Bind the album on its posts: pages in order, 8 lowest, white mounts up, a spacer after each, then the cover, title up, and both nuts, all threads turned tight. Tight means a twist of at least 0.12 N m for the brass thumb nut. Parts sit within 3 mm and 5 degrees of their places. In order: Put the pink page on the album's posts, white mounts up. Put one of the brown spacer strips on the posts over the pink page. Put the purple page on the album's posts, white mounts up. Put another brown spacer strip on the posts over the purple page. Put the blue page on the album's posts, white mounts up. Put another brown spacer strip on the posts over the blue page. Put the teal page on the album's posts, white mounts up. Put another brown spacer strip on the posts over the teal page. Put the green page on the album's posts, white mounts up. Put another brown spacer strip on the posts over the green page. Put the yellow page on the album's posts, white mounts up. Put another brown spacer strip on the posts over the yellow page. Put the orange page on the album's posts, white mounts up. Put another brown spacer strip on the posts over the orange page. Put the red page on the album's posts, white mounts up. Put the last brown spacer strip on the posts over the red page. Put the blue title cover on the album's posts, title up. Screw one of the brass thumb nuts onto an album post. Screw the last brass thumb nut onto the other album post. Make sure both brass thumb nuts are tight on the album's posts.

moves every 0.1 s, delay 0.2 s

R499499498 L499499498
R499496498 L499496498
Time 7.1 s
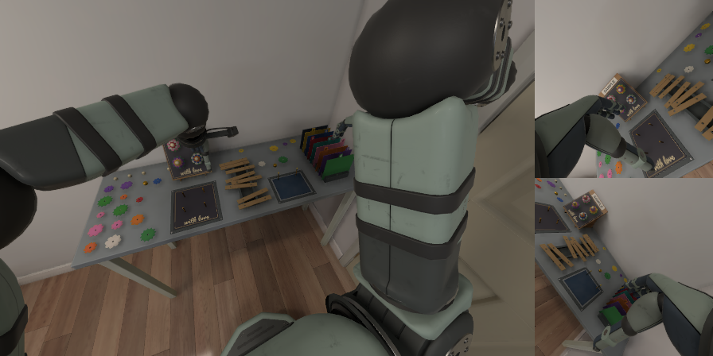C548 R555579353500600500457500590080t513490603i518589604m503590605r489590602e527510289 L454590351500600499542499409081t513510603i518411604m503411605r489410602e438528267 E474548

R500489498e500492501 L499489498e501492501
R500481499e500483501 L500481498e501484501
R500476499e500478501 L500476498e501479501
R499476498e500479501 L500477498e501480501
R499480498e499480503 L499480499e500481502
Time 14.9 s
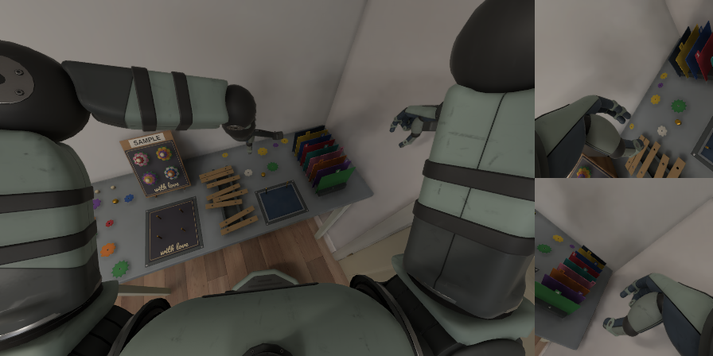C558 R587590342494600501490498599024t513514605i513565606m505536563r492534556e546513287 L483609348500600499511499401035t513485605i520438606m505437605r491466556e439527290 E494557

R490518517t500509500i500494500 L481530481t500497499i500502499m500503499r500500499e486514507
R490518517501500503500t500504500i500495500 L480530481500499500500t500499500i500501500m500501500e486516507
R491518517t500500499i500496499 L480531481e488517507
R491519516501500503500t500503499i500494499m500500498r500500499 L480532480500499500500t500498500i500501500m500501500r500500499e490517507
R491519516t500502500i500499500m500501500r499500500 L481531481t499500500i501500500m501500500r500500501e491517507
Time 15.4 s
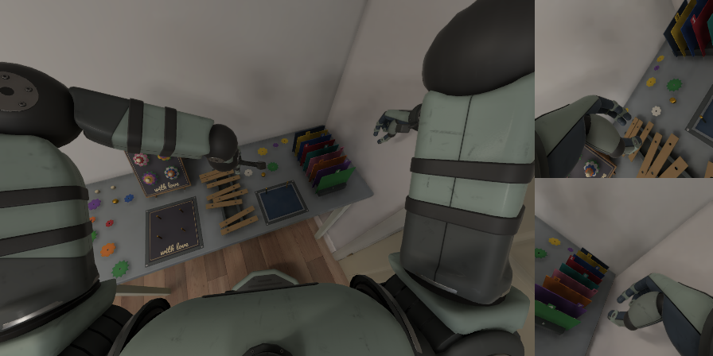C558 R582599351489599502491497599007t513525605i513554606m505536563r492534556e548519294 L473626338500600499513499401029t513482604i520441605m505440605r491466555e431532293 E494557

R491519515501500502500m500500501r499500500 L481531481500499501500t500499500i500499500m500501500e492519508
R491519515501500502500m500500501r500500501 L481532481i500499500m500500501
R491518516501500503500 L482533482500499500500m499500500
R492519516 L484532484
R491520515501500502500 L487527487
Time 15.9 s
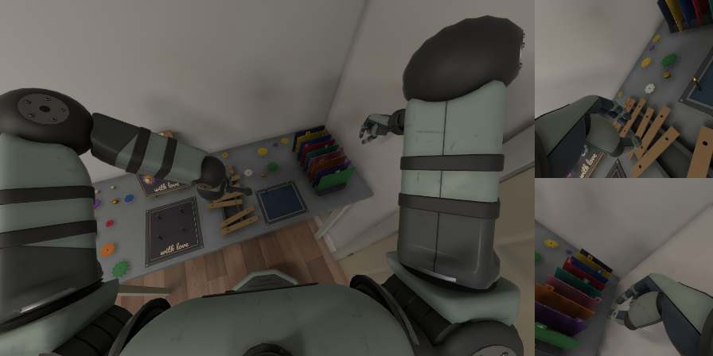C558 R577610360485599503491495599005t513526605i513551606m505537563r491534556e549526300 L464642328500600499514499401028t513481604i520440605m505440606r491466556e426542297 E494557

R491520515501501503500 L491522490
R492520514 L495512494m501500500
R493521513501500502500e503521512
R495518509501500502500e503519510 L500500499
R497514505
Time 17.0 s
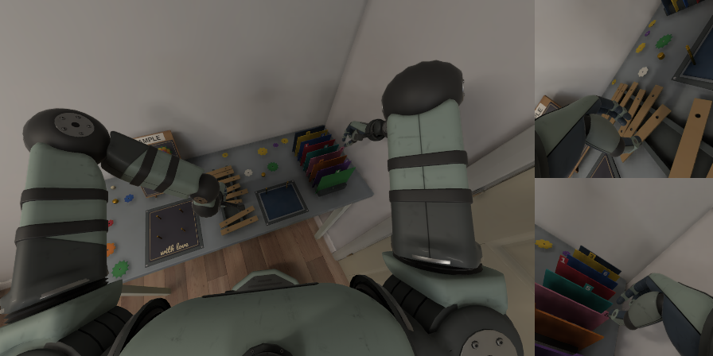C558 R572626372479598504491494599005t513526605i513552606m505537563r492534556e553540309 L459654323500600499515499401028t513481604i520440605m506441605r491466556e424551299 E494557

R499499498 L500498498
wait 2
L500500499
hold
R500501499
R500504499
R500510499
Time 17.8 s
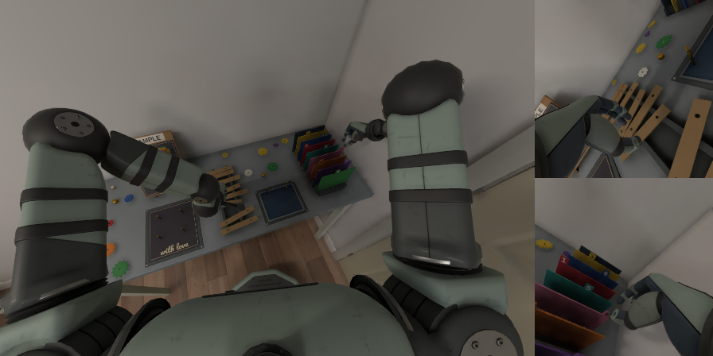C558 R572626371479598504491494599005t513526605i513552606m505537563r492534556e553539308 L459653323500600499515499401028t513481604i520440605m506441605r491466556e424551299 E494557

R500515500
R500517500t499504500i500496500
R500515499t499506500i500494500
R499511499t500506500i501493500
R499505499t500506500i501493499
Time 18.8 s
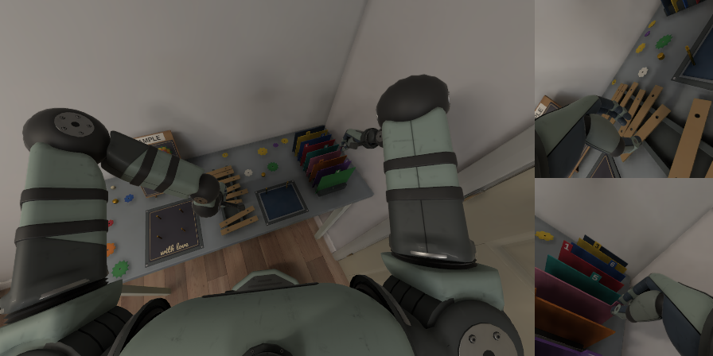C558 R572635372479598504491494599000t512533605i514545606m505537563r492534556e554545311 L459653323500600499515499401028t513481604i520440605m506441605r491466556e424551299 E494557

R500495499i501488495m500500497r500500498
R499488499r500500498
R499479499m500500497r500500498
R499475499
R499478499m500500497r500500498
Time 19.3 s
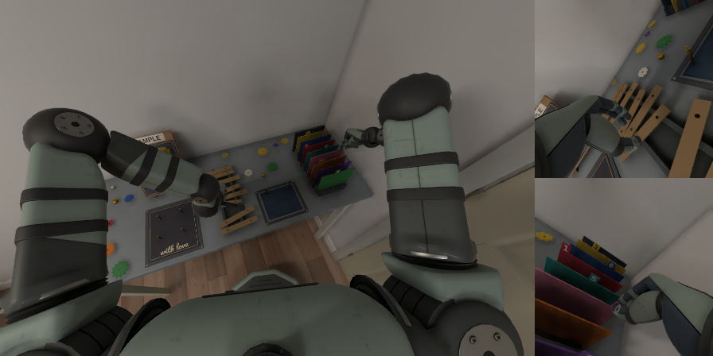C558 R572633372479598504491494599000t512534604i514543605m505537558r492534552e554544310 L459653323500600499515499401028t513481604i520440605m506441605r491466556e424551299 E494557

R499486499
R499494499
Rm500500498r500501498
R500499499
hold
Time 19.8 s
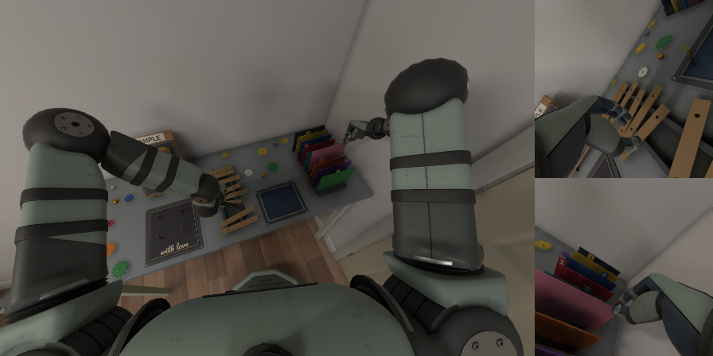C558 R572625372479598504491494599000t512534604i514543605m505537555r492534550e553539308 L459653323500600499515499401028t513481604i520440605m506441605r491466556e424551299 E494557

R495498497501499500500m500501499r500501499 L500500499500499500500
R485497493 L500503499
R471495488500499501500 L500507498
R457493482500499502500e464490492 L500511498
R448492479 L500513499
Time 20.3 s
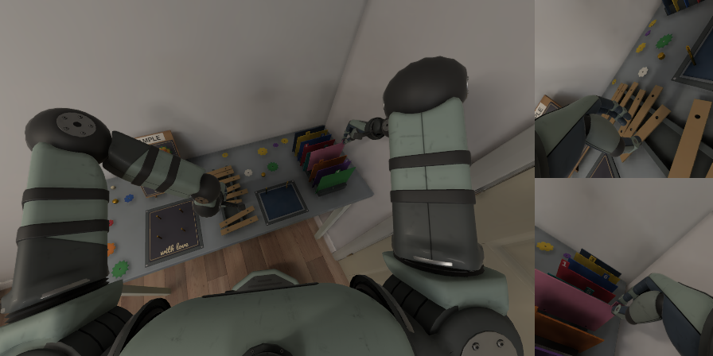C558 R569624371478598505491493599000t512534604i514543605m505538553r492536548e551538308 L459654323500600499516499401028t513481604i520440605m506441605r491466556e424551300 E494557

R446492478500500502500e461485484 L499514499
R449492479501499502500e474478480 L499514498
R453493478502499501500e486475478 L501513498
R463497477505499502500e497478482 L502510499
R479502478510500504500e513488494 L501505499
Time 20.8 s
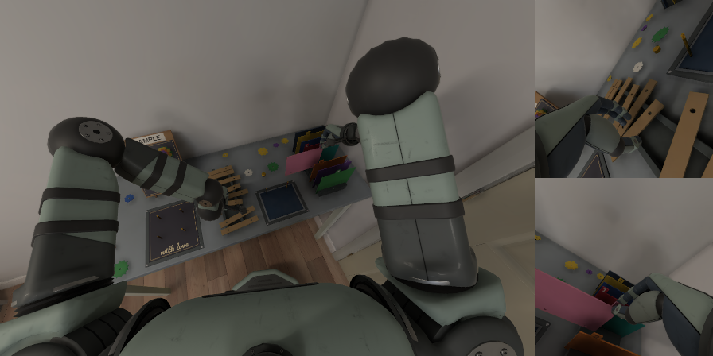C558 R545621362475597506490492599000t512534604i514543605m505538553r492536548e534529300 L459661323500600499516499401028t513481604i520440605m506441605r491466556e426557301 E494557

R492506479515500506500e528499507 L501501497
R499508479518500507500 L502500494
R502509479518500507500 L502500492
R502509481516500506500 L502500492500499500500
R502508484514500505500e563545523 L501500492m499500500
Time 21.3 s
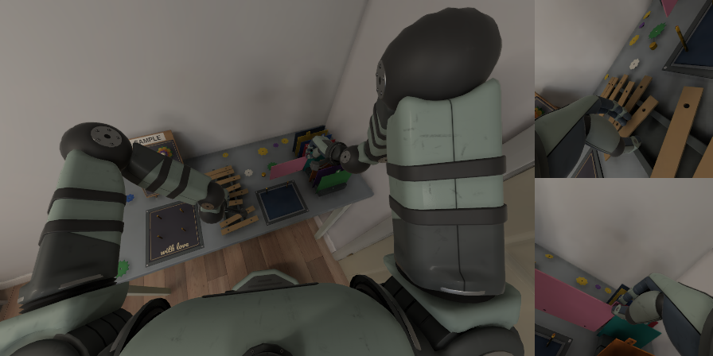C558 R534622352468592525491471595000t512534604i514543605m505538553r492536548e542525299 L460664322500600499516499401028t513481604i520440605m506441605r491466556e427560302 E494557

R501507486513500504500e570552516 L501499493
R501506486512500504500e577558504
R500505487511500503500e582562487
R501504488511500503500e578565473 L500498498
R501504488513500504500e564571465 Le500499500
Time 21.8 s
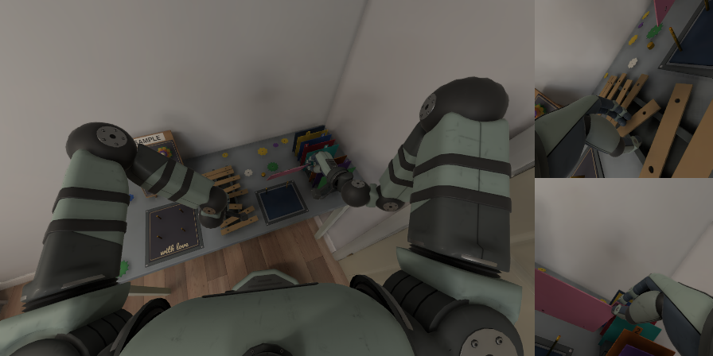C558 R533626344460580546495448585000t512534604i514543605m505538553r492536548e575548307 L460664319500600499516499401028t513481604i520440605m505441605r491466556e428560303 E494557

R501505486514500504500e548572461 L499497500m501500500
R501507486515500504500t503512496r500501499e531566462 L498498502
R501507485515500504500e521557462
R500508485515500505500e512551464
R500508484515500505500e506545466
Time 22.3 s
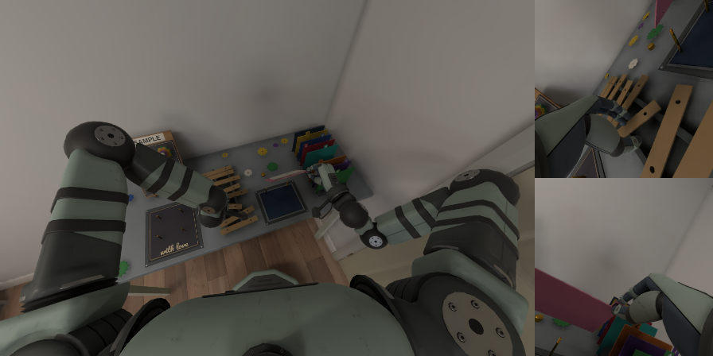C558 R534629339456565562500431572000t512534604i514543605m505538553r492536547e605583290 L460663320500600499516499401028t513481604i520440605m505441605r491466556e427559303 E494557

R500509484515500505500e501541467
R500510483516500506500e497540467
R499512481518500507500e492541465
R499512480519500507500e487541464
R500512481519500507500e483539463
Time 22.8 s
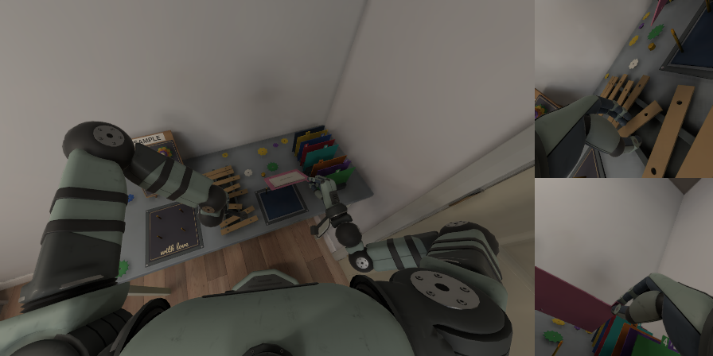C558 R534633332451541577507414551000t512534605i514543605m505538553r492537547e608607272 L460663320500600499516499401028t513481604i520440605m506441605r491466556e427559303 E494557

R500513481518500506500e479537463
R500517477516500506500e476534461
R500520474512500505500e474530461
R500522476507501503500e477522467
R500519481e484513476
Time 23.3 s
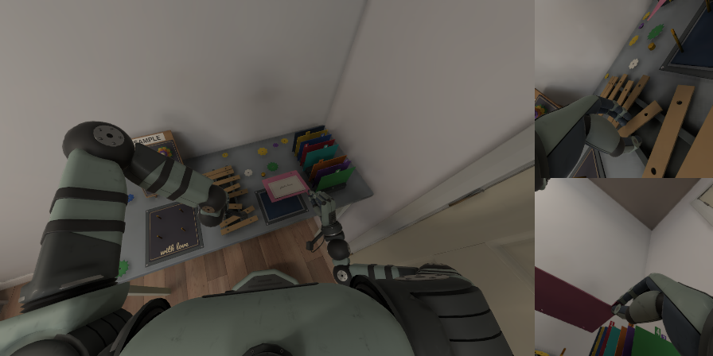C558 R534639322448509585517404521000t512534605i514543605m505538553r492537547e599626253 L460663320500600499516499401028t513481604i520440605m506441605r491466556e427559303 E494557

R500511489501500500500e492506488
Re498501496
hold
hold
R498500503 L499493501500505500500
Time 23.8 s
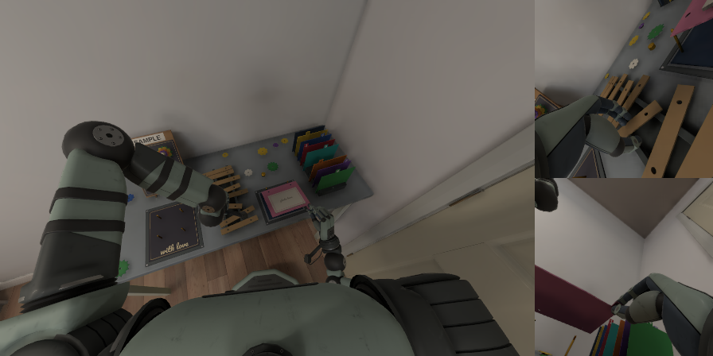C558 R535647314448502586520403515000t512534605i514543605m505538553r492537547e592633242 L460663320500600499516499401028t513481604i520440605m506441605r491466556e427559303 E494557

R496501506501501500500e493505500 L499488503500510500500
R494503510501501501500e488507497 L498491503500513499500
R494505511e486508497 L497499503500512499500
R495505510e488507498 L498501502500508500500
R498506505e491505497
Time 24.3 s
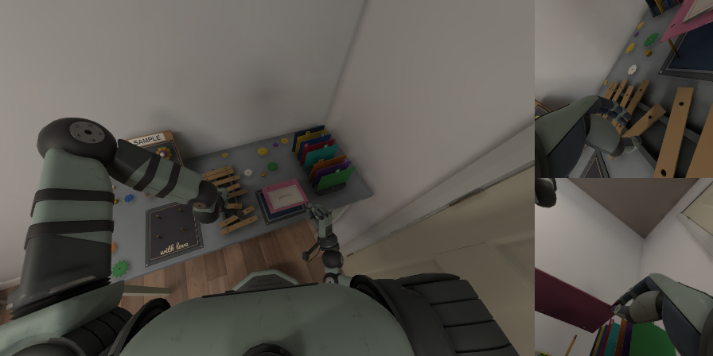C558 R533647317449501586521403514000t512534605i514543605m505538553r492537547e589634242 L460660321500600499505499400028t513481604i520440605m506441605r491466556e421556300 E494557

R500506501500500500500e492504496
R501506499e493504495
R499506499e492505495
R499506500e492504496
R499505500
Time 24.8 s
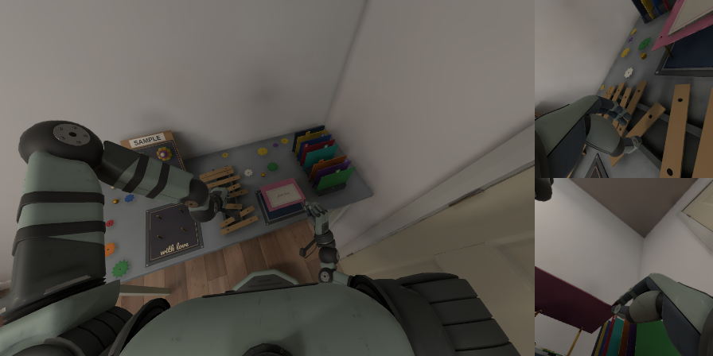C558 R532651320449501586521403513000t512534605i514543605m505538553r492537547e584637240 L459660322500600499498499400028t513481604i520440605m506441605r491466556e418556299 E494557

R500504500
R501502500
hold
hold
hold
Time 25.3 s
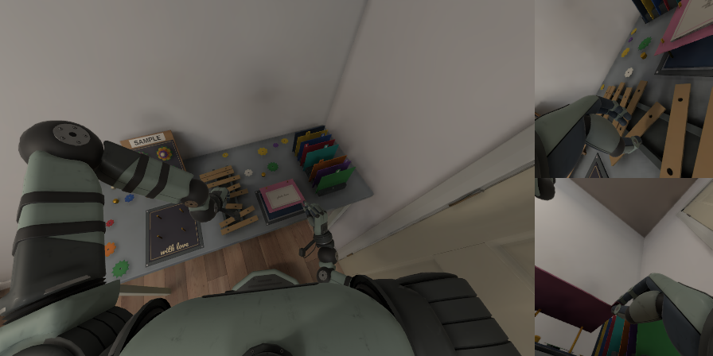C558 R532653320449501586521403514000t512534605i514543605m505538553r492537547e582638239 L459660322500600499498499400028t513481604i520440605m506441605r491466556e418556299 E494557

R499504499 L499504499e496508500
R499510499499500500500 L499509499e495511500
R499515499496500499500 L499512499e499512502
R500518500493500497500t502509497i501492497 L499512499t500499500i500501500m500501500
R500518499490500496500t501503499i500497499 L500508499t500495500i500505500m500505500
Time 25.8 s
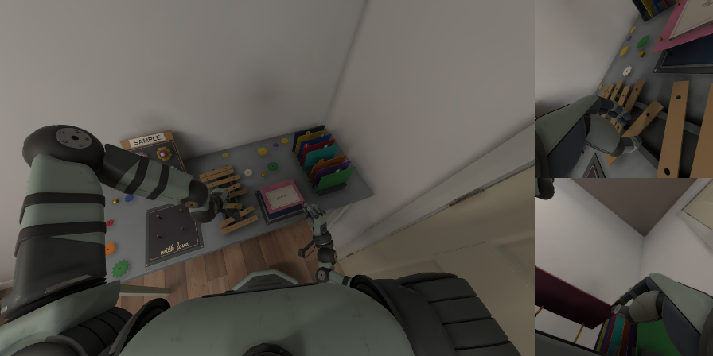C558 R532656320449502586521403515000t513534605i514543605m505538553r492537547e580639239 L459663322500600499498499400028t513481604i520440605m506441605r491466556e417558299 E494557

R500515499489500496500t500499500i500501500 L500503499
R500510499492500497500 Li500505500m500505500
R500505499496500499500t500499500i500501500 Lt501495500i500505500m500505500
L499504500501500499500t501495500i500505500m500505500
R500500499499500500500t501497500i500503500 Lt501494500i500505500m500505500
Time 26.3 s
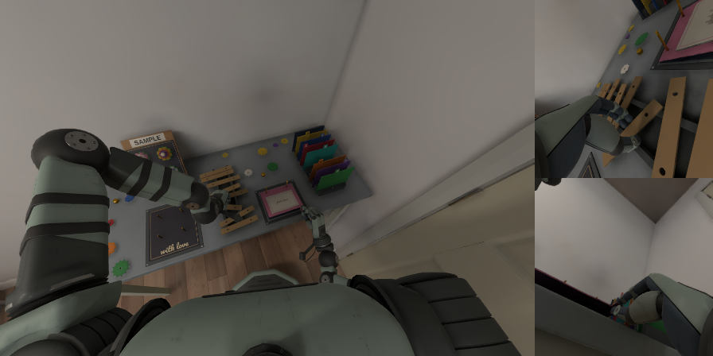C557 R532664321450518585515406529000t512532605i514545606m505538553r492537547e583638239 L459665323500600499498499400021t512480605i520446605m506446605r491466556e417560300 E494557

R501499495t500494499i499507499m500499502r500499502 L499503499t501493500i500505500m500505500
R503499490t500494500m500498504r500499504 L499501499t501497499i500505500m499500500
R505497484499500499500t500497500i499505500m500499506r500499504 L499494499t501494499i500501500m499501500
R506494481497500498500t500497500m500500505r500499505 L499486499t501492498i500501499m500502499r500500498
R506484485492500497500m500500504r500499504 L500480499i499502499m500503499
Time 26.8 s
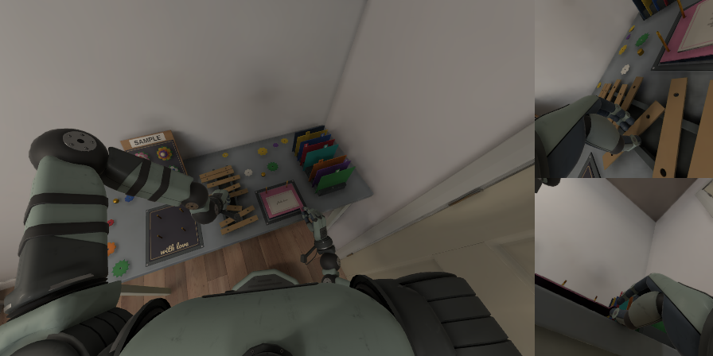C557 R533664318450519584516406530003t512528604i513551605m505536556r492536549e584637237 L459665322501600499498499400016t512479605i520451606m505450606r491466556e416560300 E494557

R506475493487500496500m500500504r500499504e543469500 L500480498t500496499r500500497
R512470504483500494500t500500501m500500502e548461508 L500487499t500501500i500501500m500501500r500500501
R518469513482499493500t500501500m500500502e546455515 Lt500498501i500503500m500504500
R523469520481499493500t500501500e543449521 Li501504501
R525470524481500493500e538445523 Lt500496500i500504500m500504500
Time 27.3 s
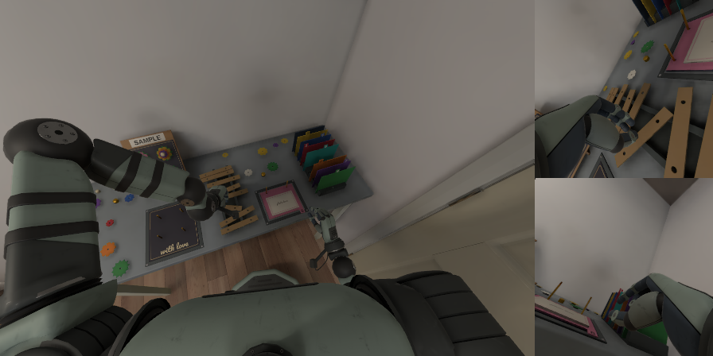C557 R538655315452540578509414550006t512526605i513553605m505536562r492534555e602624236 L459657322501600499498499400007t513473604i520454605m505453605r491466554e416553298 E494557

R525471524481500493500e532440528 Lt500495500m500503500
R523473522483500494500e525439528 Lt500495500
R514483513490500496500 Lt500496500
R505494504 Lt500495500
Lt501496499i501500500m500502500r500500499
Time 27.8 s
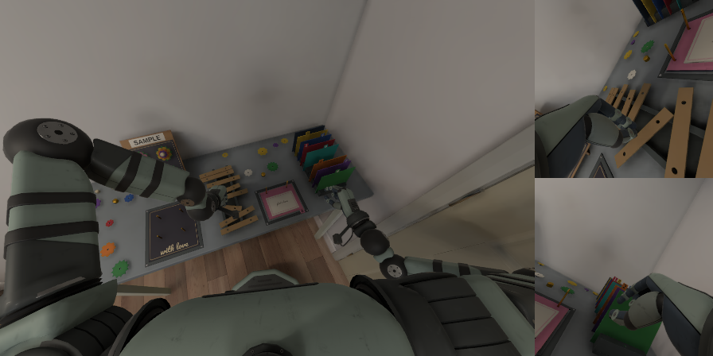C558 R551641326458568560499434575005t512527604i513553605m505536562r492534555e620595249 L459657322501600499498499400000t512468605i519460605m505458605r491466555e415553298 E494557

Lt501496498m500502499r500500498
R499499499500500500500 Lt501497498m500501499
Lt500496499m500501499
R500497500499500499500
R502490503496500498500 L500499498t500501500i501493502m500495501
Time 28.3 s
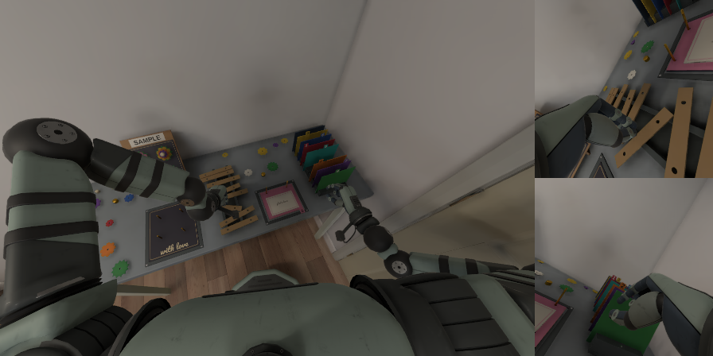C558 R552641326458569559499435576005t512527604i513553605m505536562r492534555e621591250 L459657322501600499498499400000t513467604i520460605m505459605r491466554e416553298 E494557

R505481509492500497500 L501498497t500510500i501486501m501487501r500500501
R510473519488500496500 L502497497500501500500t500514500i500482501m501484500r500500502
R515470528485500494500 L503498496500502500500i500485499m500487500
R519472531484500493500e501453499 L503500496i499491499
R521476531484501493500 L503502496500501500500
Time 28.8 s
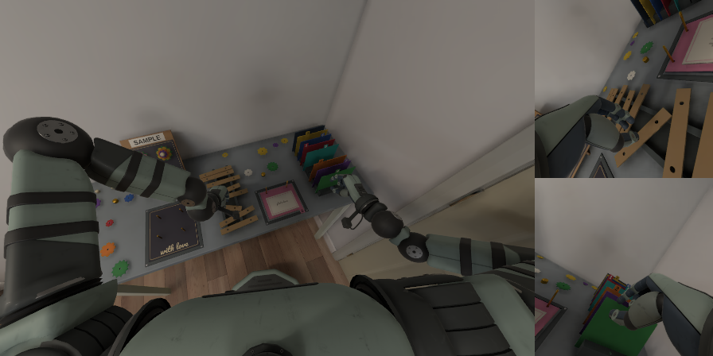C558 R555633332462578549496445584005t512527604i513553605m505536562r492534555e623578253 L460656322501600499497499400018t512476605i521446606m506445605r491466555e416553298 E494557

R521480531484501494500 L502504497500501500500
R522484531484501494500 L501505498500501500500
R522494532483501494500e495539528 L500506499500501500500
R521507532482501494500e487541541 L500506499500502500500
R513516525483500494500e485531542 L499505499
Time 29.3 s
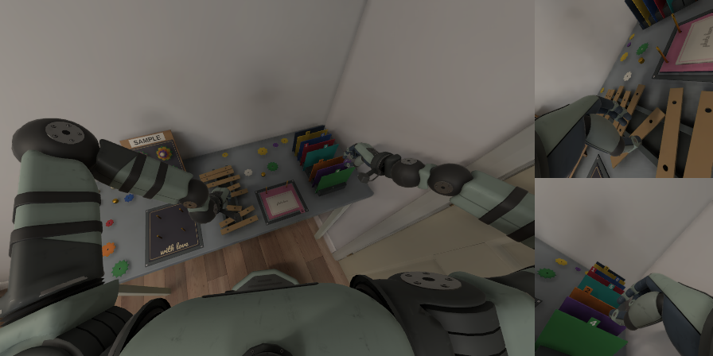C558 R566623348471592526492471595005t512527604i513553605m505536562r492534555e623570255 L461658321501600499495499400028t512481605i520441605m506441605r491466555e417554298 E494557

R506519513487500495500e486516533 L499503499
R502514502493500496500 L499502498
hold
hold
R499499499500500500500
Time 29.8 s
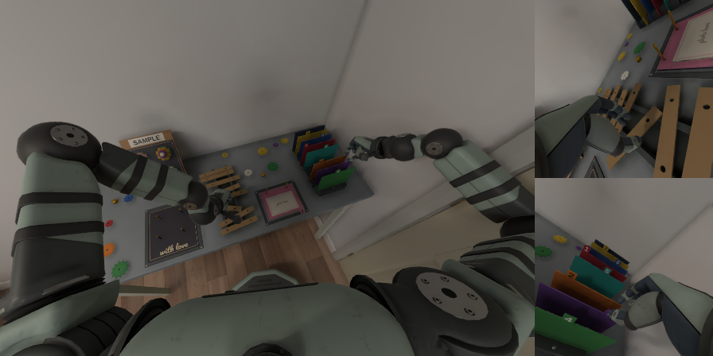C558 R572630356478598505491493599005t512527604i513553605m505536562r492534555e618582269 L461660320501600499494499400028t512481605i520440605m506441605r491466555e417556298 E494557

hold
hold
hold
hold
L498499498
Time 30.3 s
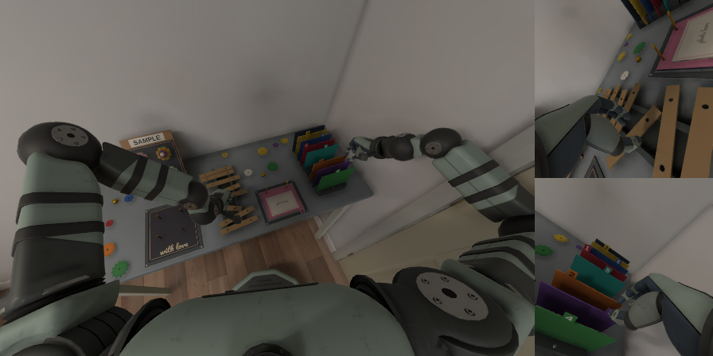C558 R572630356478598504491494599005t512527604i513553605m505536562r492534555e618582270 L461660320501600499494499400028t512481605i520440605m506441605r491466555e417556298 E494557

hold
hold
hold
L500504499
L500509499
L500512499
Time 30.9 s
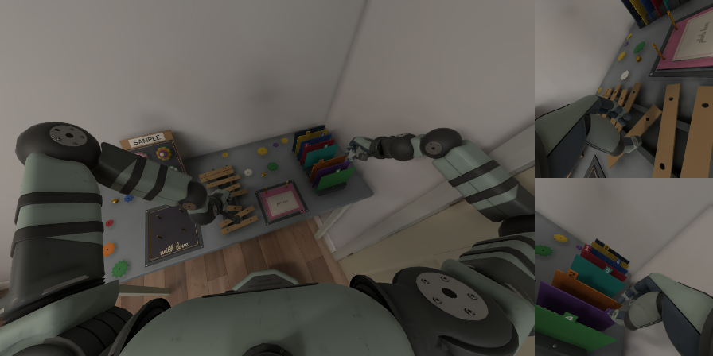C558 R572630356478598505491493599005t512527604i513553605m505536562r492534555e618582270 L461660320501600499494499400028t512481605i520440605m506441605r491466555e416556298 E494557

L500512500500501500500
L499508500
L499503499
hold
Lt500496500i500501500m500502500
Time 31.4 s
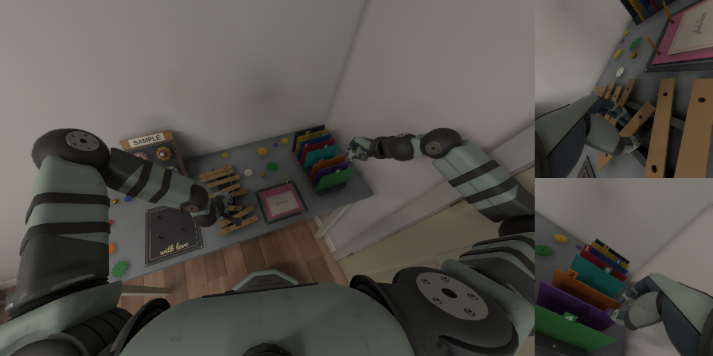C558 R572630356478598505491493599005t512527604i513553605m505536562r492534555e618582270 L461665320501600499493499400028t512481605i520440605m506441605r491466555e417560299 E494557

Lt500493500i500505500m500506500
hold
Lt500495500i500505500m500506500
Lt500500499i500505500m500501500
Lt500496499i500501500m499502499
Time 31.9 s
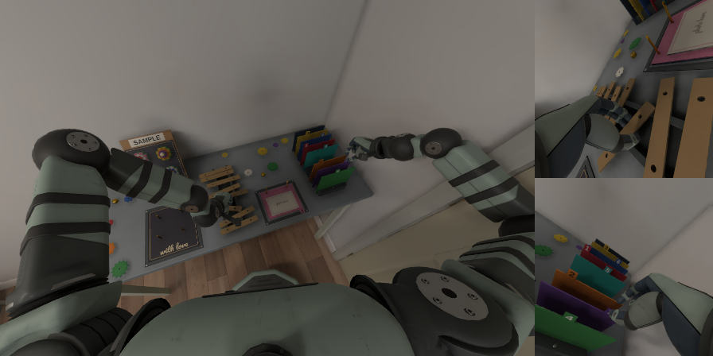C558 R572630356478598505491493599005t512527604i513553605m505536562r492534555e618582270 L461665320501600499493499400019t513476605i520444605m506445606r491466555e417560299 E494557

Lt500494498r500500498
Lt501493499m500503499
Li500501499r500500498
Lt500495499i500502499r500500498
hold
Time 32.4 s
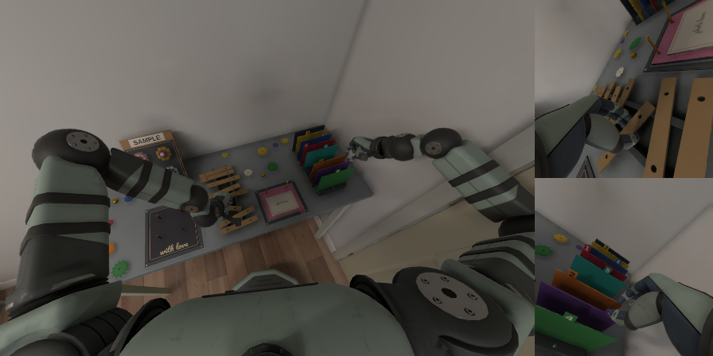C558 R572630356478598505491493599005t512527604i513553605m505536562r492534555e618582270 L461665320501600499493499400018t512475604i520445606m505446606r491466554e417560299 E494557

hold
L500497499
L500490499
L499482499
L499479499
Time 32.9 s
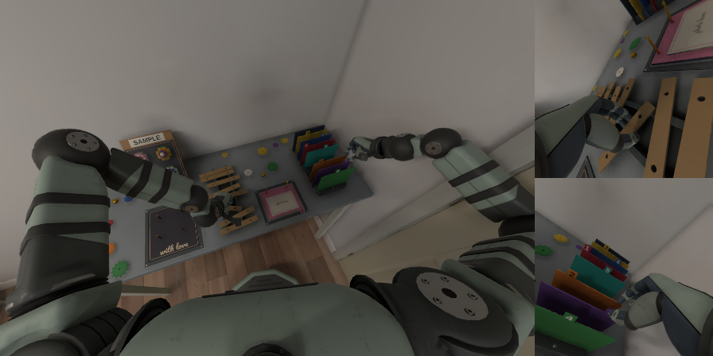C558 R572630356478598505491493599005t512527604i513553605m505536562r492534555e618582270 L461665320501600499493499400018t513475605i520445605m506446606r491466552e417560299 E494557

L499481499
L499488499
hold
hold
hold
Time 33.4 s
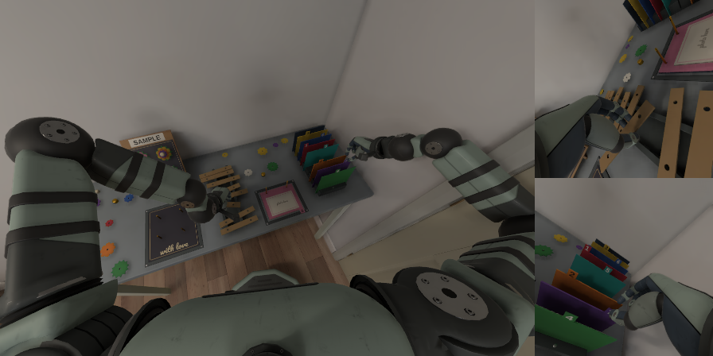C558 R572630357478598505491493599005t512527604i513553605m505536562r492534555e618582270 L461657320501600499493499400018t513475605i520445605m506446606r491466552e416553298 E494557

R499503498 L510496504500497501500
R499508498t500501500i500498500 L523492511500495501500
R501513498t500505500i500495500 L537488518500493501500
R501513499i501495500e500499500 L545486522499491501500e550498510
R500509499t500505500i501495500e500497501 L549485524499490501500
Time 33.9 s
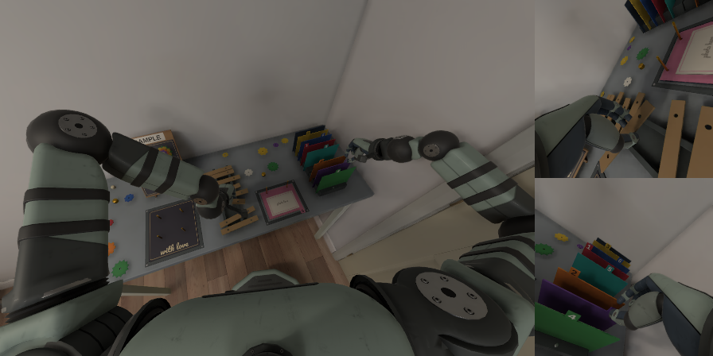C558 R572632356478598505491493599004t513527604i513552605m505536562r492534555e618582270 L467655323500600499497499400018t513475605i520445605m506446606r491466552e424552300 E494557

R498502499500499500500t500505500i501495500 L550486525500489501500
Rt500504500i500495500 L550488525500489500500
Rt500505500i500495499 L551491525500490500500
Rt501503498i501495498m500501499 L550497524499490501500
Rt501508496i501492496m500500498r500500498 L547504523499490501500
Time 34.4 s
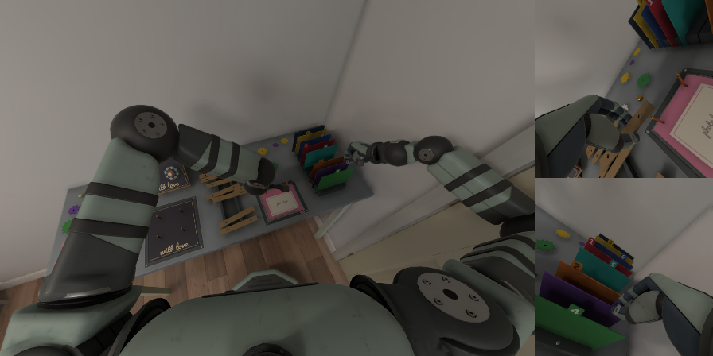C558 R571636356478598504490494599000t512533605i514546606m505536562r492534555e618582270 L493649337498600497516497401018t513475605i520445605m506446606r491466552e450552303 E494557

R499496499t502511495i502489495m500500497 L535511517500492500500e540535494
R499492499i502490496r500500498 L521515511501494500500e522540497
R498483499m500500497r500500498e500492502 L507511505e509530499
R498477499m500500497r500500498 L500504501500499500500
R499476499r500500498
